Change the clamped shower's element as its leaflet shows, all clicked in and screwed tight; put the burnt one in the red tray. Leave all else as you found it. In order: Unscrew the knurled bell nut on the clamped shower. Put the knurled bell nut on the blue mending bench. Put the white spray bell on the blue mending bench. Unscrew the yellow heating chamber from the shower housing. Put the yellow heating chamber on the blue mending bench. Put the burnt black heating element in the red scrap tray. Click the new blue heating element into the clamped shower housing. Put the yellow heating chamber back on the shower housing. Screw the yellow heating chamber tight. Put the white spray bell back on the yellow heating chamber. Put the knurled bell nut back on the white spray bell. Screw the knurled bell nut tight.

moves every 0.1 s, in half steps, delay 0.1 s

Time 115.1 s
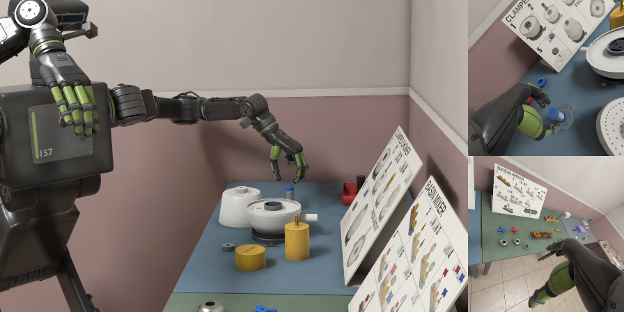C513 R426555566500600500563500423096t515488623i521606624m504606625r487607622l472604602e343542574 L534625724500600500409500542038t516480624i524427625m507427625r490460566l478461560e459584788

L501530498
L501530498
L499522497
L498512499
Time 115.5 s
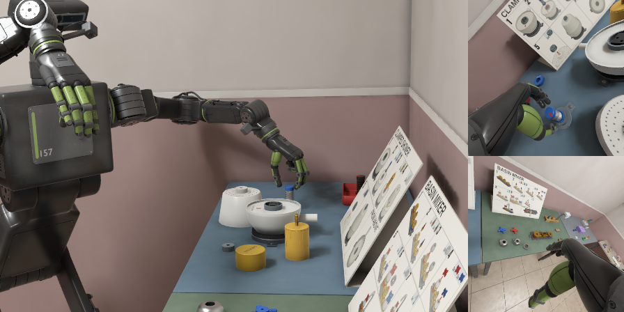C513 R426555566500600500563500423096t515488623i521606624m504606625r487607622l472604602e343542574 L535630724500600500409500542038t516480624i524427625m507427625r490460566l478461560e459583788

hold
hold
Lt499494500i500505500m500505500
Lt499490500m500510500
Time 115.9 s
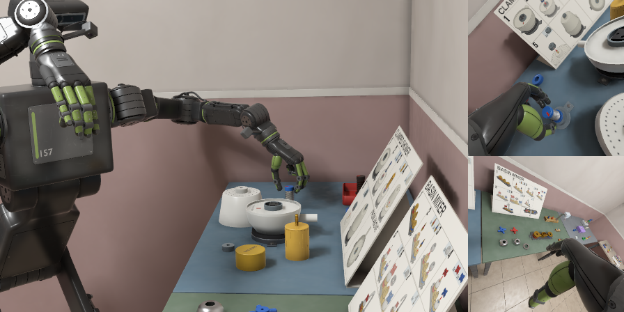C513 R426555566500600500563500423096t515488623i521606624m504606625r487607622l472604602e343542574 L535632724500600500409500542037t516479624i524427625m507428625r490460566l478461560e459583788

Lt500496500i500505500m500504500
Lt500496500i500505500m500504500
Lt500499500i500503500m499500500
Lt502483495i499508498m499509497r500500499l501500499
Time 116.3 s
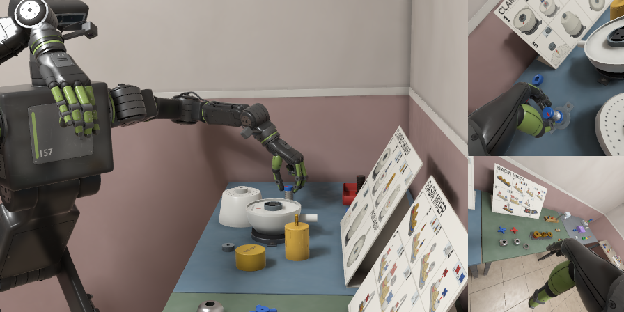C513 R426555566500600500563500423096t515488623i521606624m504606625r487607622l472604602e343542574 L535632724500600500409500542023t515472624i524434626m506435625r490460566l478461560e459583788

Lt504468487i498515495m499516493r500500497l501500497
Lt503472489i498514495m500514494
Lt502474490m500514494r500500497l501500497
Lt502476491m500513495r500500497
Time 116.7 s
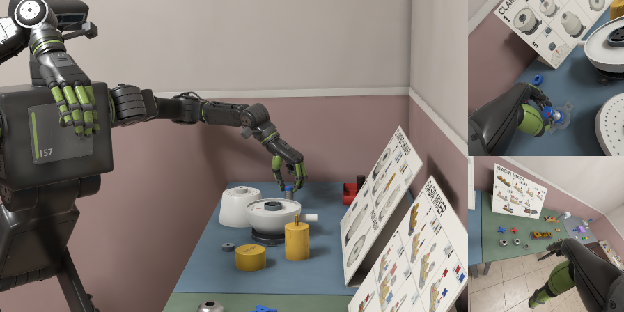C513 R426555566500600500563500423096t515488623i521606624m504606625r487607622l472604602e343542574 L535632724500600500409500542017t516468623i523436625m506437625r490460563l479461557e459583788

Lt501478492i498512496m500512495l501499498
Lt501480493i499510497m500510496r500500497l500500498
Lt501483494i499509497l500500498
L498494499t500485495i499507498m499508497r500499497l500500498
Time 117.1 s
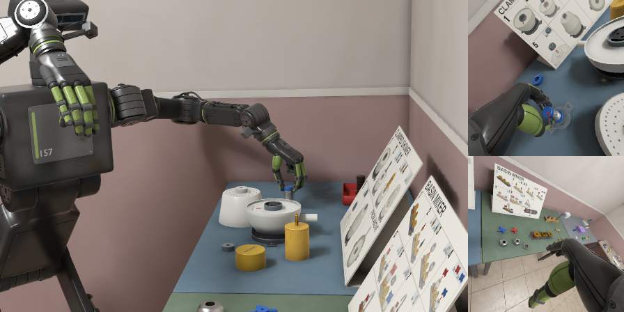C513 R426555566500600500563500423096t515488623i521606624m504606625r487607622l472604602e343542574 L535632724500600500409500542018t515469624i524436625m507437625r490460560l479461554e459583788

L498486499t500486496l500499498e501506498
L497474497r500499498
L495454491t501485495r500499499l500499499
L494436480t501484495r500499499l500499499
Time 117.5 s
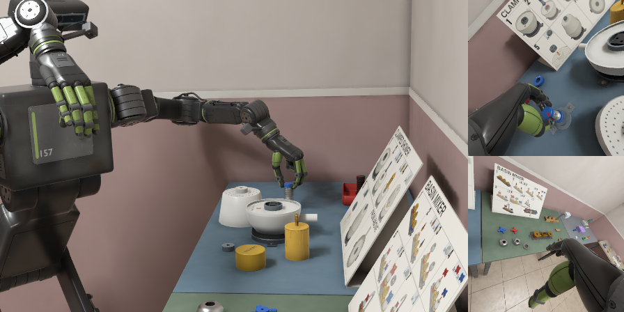C513 R426555566500600500563500423096t515488623i521606624m504606625r487607622l472604602e343542574 L535628724500600500409500542018t515469624i524436625m506437625r490459557l479460552e459584788

L485424454r500499499
L480418428t501482494i499508497m500509496r500499499l500499499e552486471
L473428407t501481494i499509497m500510496r499499499
L470444395500498500500t501480493i498510497m500511496r499498499
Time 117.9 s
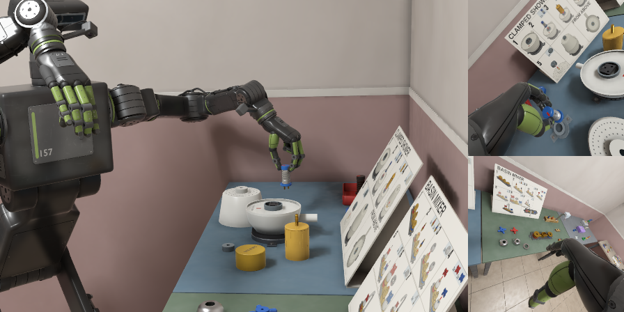C513 R426555566500600500563500423096t515488623i521606624m504606625r487607622l472604602e343542574 L532612712500600500409500542018t515469624i524436625m506437625r490458556l478459551e466581785

L467468387t501479493
L465484382
L465492386i499510497
L467496396500498500500t501480493
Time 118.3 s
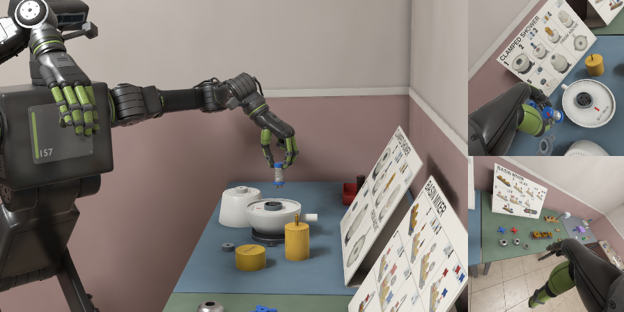C513 R426555566500600500563500423096t515488623i521606624m504606625r487607622l472604602e343542574 L525606687500600500409500542018t515469624i523436625m506437625r490457556l478458550e482572773

L474502416t501482494i499509497m500510496
L479510438t501483495i499508498
L488514468t501484495m500509496
L493516490
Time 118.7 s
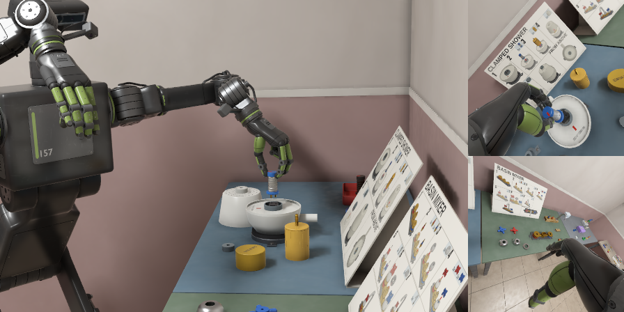C513 R426555566500600500563500423096t515488623i521606624m504606625r487607622l472604602e343542574 L521608671500600501409500540018t515469624i524436625m506437625r490457556l478458550e493565758

L497510501t501485496i498507498m500508497
L497504501t501486496i498506498
Lt501487496m499507497
L498500499i499505498
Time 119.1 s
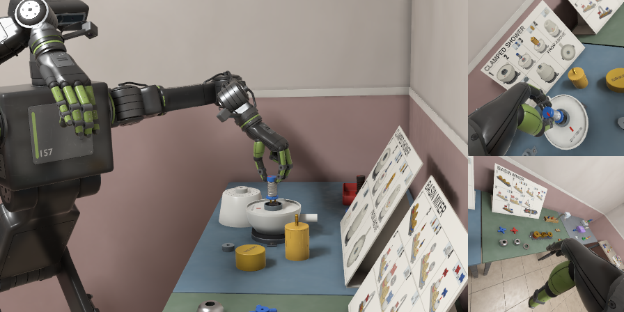C513 R426555566500600500563500423096t515488623i521606624m504606625r487607622l472604602e343542574 L521610670500600500409500540018t515470624i523436625m507437625r490457556l478458550e493565757

Lt501488497
Lt501486496i499506498
Lt501482495i499508498m500509497
Lt501481494m500509496
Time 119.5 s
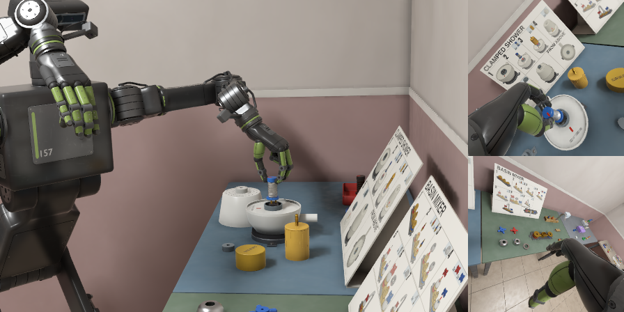C513 R426555566500600500563500423096t515488623i521606624m504606625r487607622l472604602e343542574 L521611670500600500409500541018t515470624i523436625m506437625r490457556l478458550e493565757

Li499509498m500510496
Lt501484495i499508498m500509496
Lt500486496i499507498m500508497
L497498503500506500500t500488496i499506498m500507497
